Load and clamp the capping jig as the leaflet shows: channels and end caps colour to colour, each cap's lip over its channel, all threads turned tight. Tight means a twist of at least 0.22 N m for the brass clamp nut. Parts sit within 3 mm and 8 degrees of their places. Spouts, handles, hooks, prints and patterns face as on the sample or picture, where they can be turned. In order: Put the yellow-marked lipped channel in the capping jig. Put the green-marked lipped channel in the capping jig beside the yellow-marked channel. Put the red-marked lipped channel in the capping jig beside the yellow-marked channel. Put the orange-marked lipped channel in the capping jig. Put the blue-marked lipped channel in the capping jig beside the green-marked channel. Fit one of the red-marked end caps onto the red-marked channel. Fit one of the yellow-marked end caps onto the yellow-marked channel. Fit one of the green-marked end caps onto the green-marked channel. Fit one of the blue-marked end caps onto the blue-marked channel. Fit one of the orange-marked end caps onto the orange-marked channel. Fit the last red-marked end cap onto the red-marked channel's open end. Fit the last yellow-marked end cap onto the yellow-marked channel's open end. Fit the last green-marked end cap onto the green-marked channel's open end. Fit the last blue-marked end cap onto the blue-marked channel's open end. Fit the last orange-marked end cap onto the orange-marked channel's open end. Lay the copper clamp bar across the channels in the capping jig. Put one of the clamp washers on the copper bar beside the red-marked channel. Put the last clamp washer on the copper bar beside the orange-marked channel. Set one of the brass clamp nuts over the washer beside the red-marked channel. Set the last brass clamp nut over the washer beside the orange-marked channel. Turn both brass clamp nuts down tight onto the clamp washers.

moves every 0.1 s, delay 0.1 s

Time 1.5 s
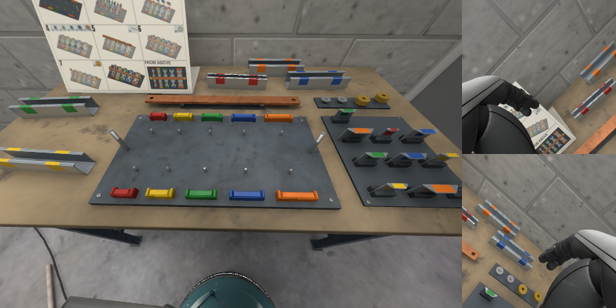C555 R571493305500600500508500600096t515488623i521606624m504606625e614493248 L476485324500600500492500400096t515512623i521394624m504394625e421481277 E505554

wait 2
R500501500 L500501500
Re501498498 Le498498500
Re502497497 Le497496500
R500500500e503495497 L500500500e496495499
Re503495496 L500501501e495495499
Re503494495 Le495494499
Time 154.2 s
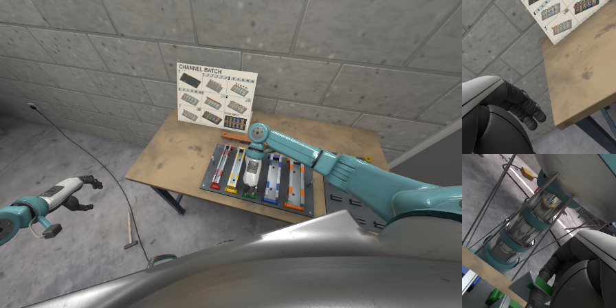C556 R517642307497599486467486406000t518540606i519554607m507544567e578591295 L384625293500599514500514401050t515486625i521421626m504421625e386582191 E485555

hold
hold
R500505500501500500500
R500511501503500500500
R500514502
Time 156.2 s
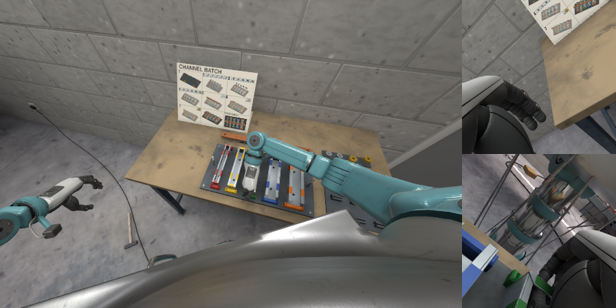C556 R517652308497599487468487406000t517540606i519556608m507544567e575593294 L384625293500599514500514401050t515486625i521421626m504421625e386582191 E485555

R501499504t500497500i500502499
R501497503t500494500i499505499m500500501
R501494502i499505499m500499504
R501491501i499504499m500499505
R500493500t501498500i500503499m499500505
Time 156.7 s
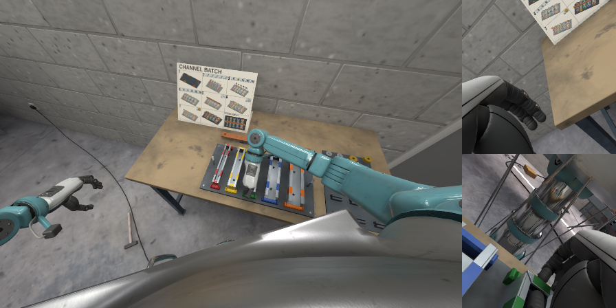C556 R518651309497599488468487406005t517533606i518562608m507544569e575592295 L384625293500599514500514401050t515486625i521421626m504421625e386582191 E485555

R500497500i500501500m499500504
Ri500499500
Ri500498501m500500502
hold
R500497500t500494501i500504500
R500493500i499505500
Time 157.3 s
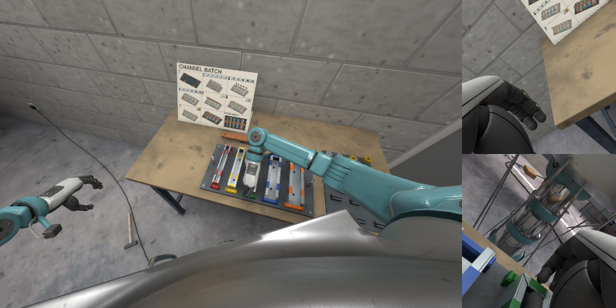C556 R518649309497599487468487406006t518532606i518563608m506543574e576592295 L384625293500599514500514401050t515486625i521421626m504421625e386582191 E485555

R502487500500502501500
R506481500500508501500
R513481500499517502500
R521488501499528503500
R527495501500537504500
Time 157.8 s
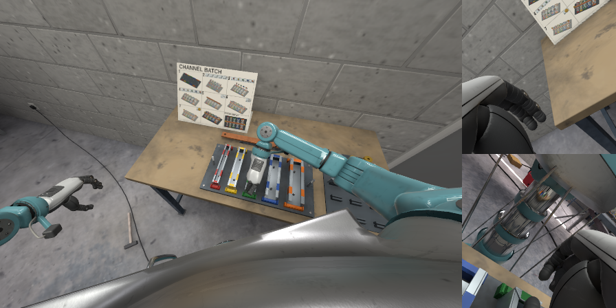C556 R521642309493599488452486413014t518526607i517568608m506544574e583590293 L384625293500599514500514401050t515486625i521421626m504421625e387582191 E485555

R530497501501540504500
R531498500501541504500
R530498500502541504500
R530498501502541504500
R529498501503540504500
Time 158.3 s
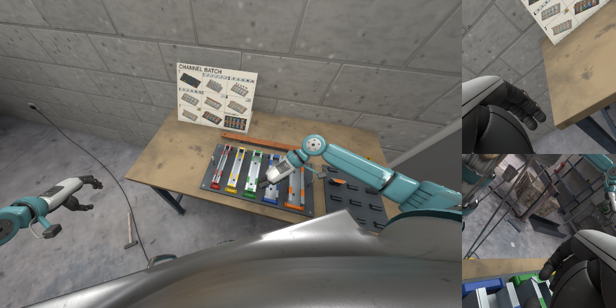C556 R536640310481598500407482466015t518526607i517568608m506544574e610584272 L384625293500599514500514401050t515486625i521421626m504421625e386582191 E485555

R529499500504541503500
R529499499504541502500
R528498499504540502500e517474460
R526498500504539502500e498504438
R529498500504540501500e474532415
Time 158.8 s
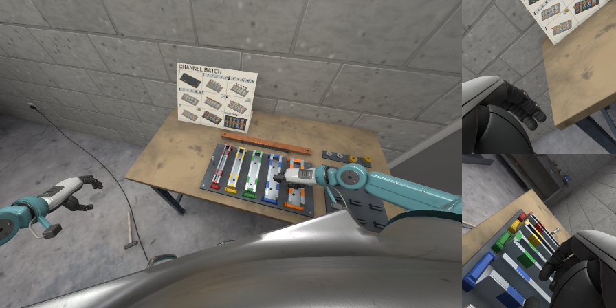C556 R551638311484597520409478535015t518526607i517568608m506544574e626567251 L384625293500599514500514401050t515486625i521421626m504421625e386582191 E485555

R535499500503542499500e451545407
R539500500503542498500e433545416
R541500501502542498500
R545500500501542499500
R551501500500542499500e437525474
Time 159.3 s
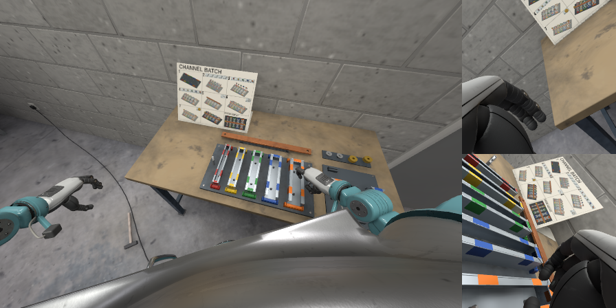C556 R571637312504595530455475585015t518526607i517568608m506544574e602585211 L384625293500599514500514401050t515485625i521421626m504421625e386582191 E485555

R557501499498539500500e458518491
R562501500498535501500e474515503
R565502499497529503500e489512509
R565502498496521504500
R565502498496514505500
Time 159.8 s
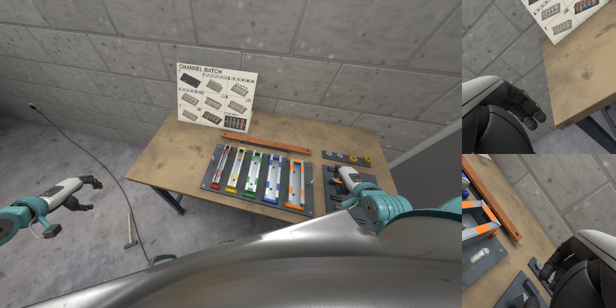C556 R603636312517596521512477597015t518526607i517568608m506544574e584594206 L384625293500599514500514401050t515486625i521421626m504421625e386582191 E485555

R566503498496509506500
R567502497496507507500
R567501497496506507500
R563504497497506507500
R554512498498505506500
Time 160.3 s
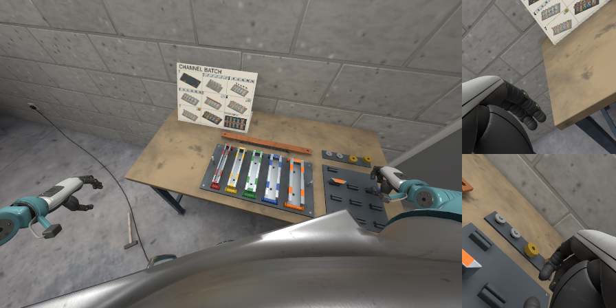C556 R638637310508599512529486595015t518526607i517568608m506544574e604585213 L384625293500599514500514401050t515486625i521421626m504421625e386582191 E485555

R538519498499504504500
R518522499
R504519499
R499510500
hold
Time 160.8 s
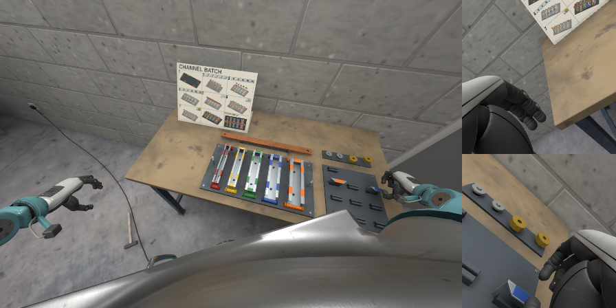C556 R651646310503599510534489594015t518526607i517568608m506544574e612581220 L384625293500599514500514401050t515486625i521421626m504421625e386582191 E485555

hold
R499511500t500503500i500497500
R499520500500501500500t500505500i501495500
R499521500i501495500
R500515500i501495500
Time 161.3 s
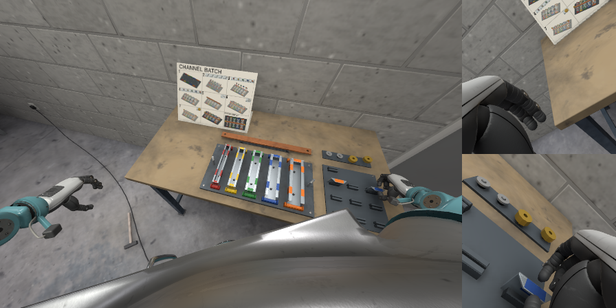C556 R650651310504599510534489593010t518529607i518565608m506544574e610583221 L384625293500599514500514401050t515486625i521421626m504421625e386582191 E485555

R500508501i500495500
R501503502t500501500i500495500
R501502502t500502500i500495500
R501502502t500503500i501495500
R501502502t500504500i501494500
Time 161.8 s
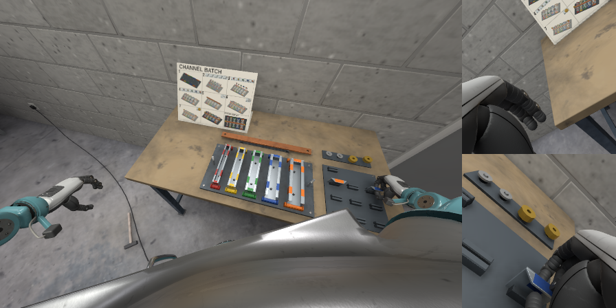C556 R651654311504599510534489593003t518533607i518558608m506543573e610585223 L384625293500599514500514401050t515486625i521421626m504421625e386582191 E485555

Rt500504499i501494499
Ri500500499
Rt500503499
Rt500503500
Rt500503500
Rt500504500
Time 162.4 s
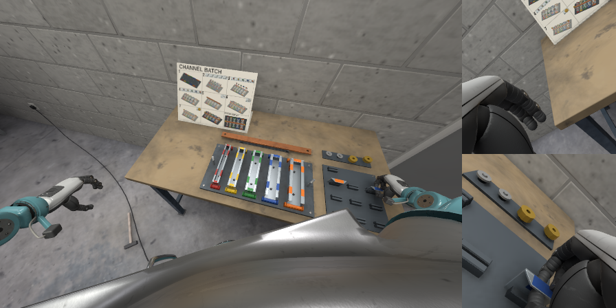C556 R651654311504599510535489593000t518538606i519555608m506543573e610585224 L384625293500599514500514401050t515486625i521421626m504421625e386582191 E485555

Rt500504500
Rt500501499i500499499m500500501
Rt500501498i500497499m500500498
Rm500500497
R500494500t500502498m500500497
R500480500m500500497
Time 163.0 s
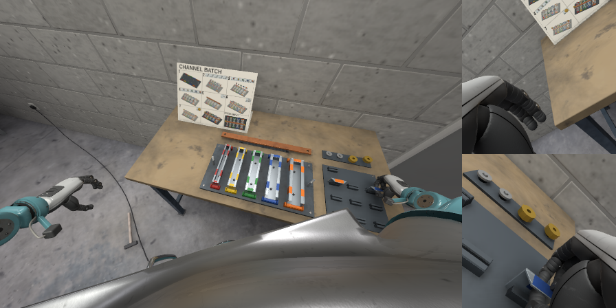C556 R651654311504599510534489593000t518539606i519554607m506544571e610585224 L384625293500599514500514401050t515485625i521421626m504421625e386582191 E485555

R495467500500496500500m500500497
R486462499500490499500m500500497
R471469498500480499500e509478484
R456482496500469499500e505484487
R447492495500461498500e500493491
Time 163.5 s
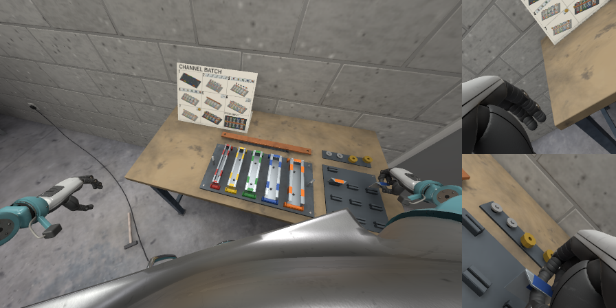C556 R642639310503599511515489598000t517540605i519554607m506544567e613577218 L384625293500599514500514401050t515486625i521421626m504421625e386582191 E485555

R444496495501458498500e499498496
R443497496502458499500
R443497496502458499500
R443497495501457499500
R444498495501457500500
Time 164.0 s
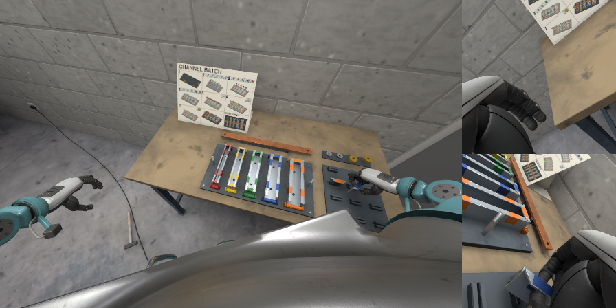C556 R613637308498599513444488582000t517540605i519554607m506544567e614575216 L384625293500599514500514401050t515485625i521421626m504421625e386582191 E485555

R446498496501457501500
R447499497501458501500
R447499497500458501500
R448499497499457501500e514497546
R449500497499457501500e512496554
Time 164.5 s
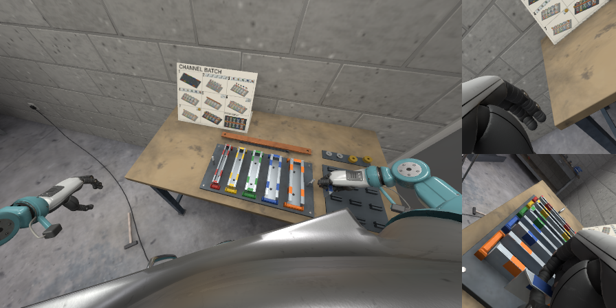C556 R585636306489599509403487521000t517540605i519554607m506544567e620575229 L384625293500599514500514401050t515485625i521421626m504421625e386582191 E485555

R451501497498458501500
R452501497498459501500
R455501497498459500500
R455501497498459499500t501502500
R454501498498459499500
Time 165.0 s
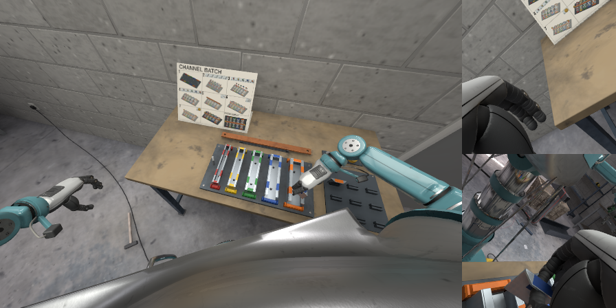C556 R560637303486599496415486449000t517540605i519554607m506544567e620576258 L384625293500599514500514401050t515485625i521421626m504421625e386582191 E485555

R454501498498460499500
R457501498498462498500i500498499e453522547
R465504499499470498500e463509541
R479510500500482499500e477503526
R491512499500492500500e488502510
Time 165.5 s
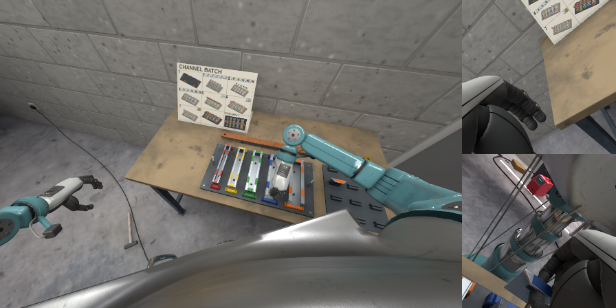C556 R539638302495599487461486409000t518540606i519554607m506544567e600587283 L384625293500599514500514401050t515486625i521421626m504421625e387582191 E485555

R497508499500497500500
hold
R499501500
hold
hold
hold
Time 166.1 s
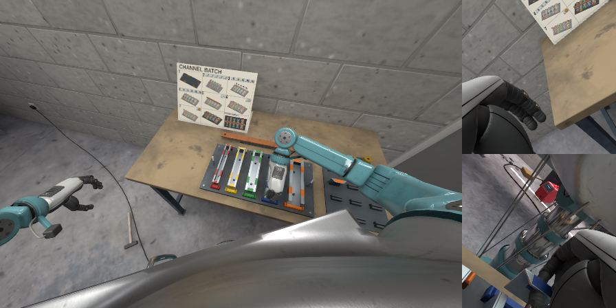C556 R538642301496599487465486407000t518540606i519554607m506544567e596588286 L384625293500599514500514401050t515486625i521421626m504421625e386582191 E485555

R501505501499500499500
R501511501498500498500
R500514502
R500513502
R500513502
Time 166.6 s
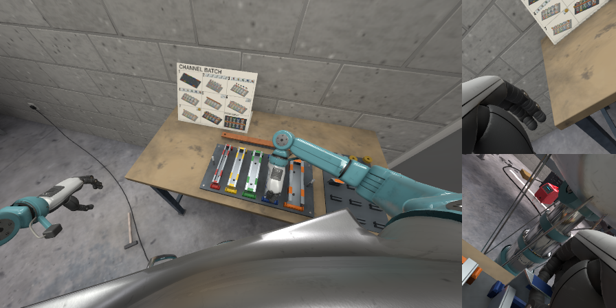C556 R538646302497599485465485407000t518540606i519554607m506544567e594590286 L384625293500599514500514401050t515486625i521421626m504421625e386582191 E485555

R501513501
R500512500500501500500i501497498
R500510500499501500500
R500507500499500500500
hold
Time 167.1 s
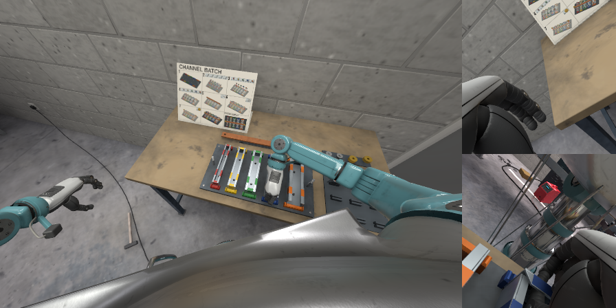C556 R538652302497599484464484408000t518540606i519554607m506544567e592591286 L384625293500599514500514401050t515486625i521421626m504421625e386582191 E485555

R500500500
hold
hold
Rt500501500i500499499
R501499502t500499500i500499500
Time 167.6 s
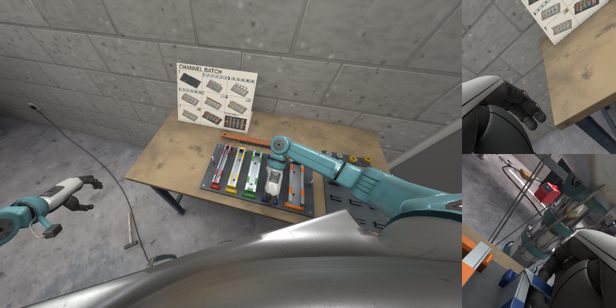C556 R538652302497599484465484408000t518540606i519554607m506544567e592591286 L384625293500599514500514401050t515486625i521421626m504421625e386582191 E485555

R501499503i500501500
R501499505t500498500i500502500
R501499505t500497500i500502499
R501497504t500497500i500502499
R501493503t500493500i499505499m500500503
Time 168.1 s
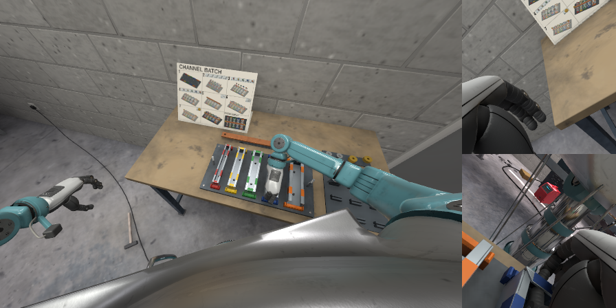C556 R538652303497599484465484408000t518538606i519559609m506544567e591591287 L384625293500599514500514401050t515485625i521421626m504421625e386582191 E485555

R501490502i499505499m500500505
R500493501i499504498m500500506
Ri499502499
Ri500499500m500500503
R500500499
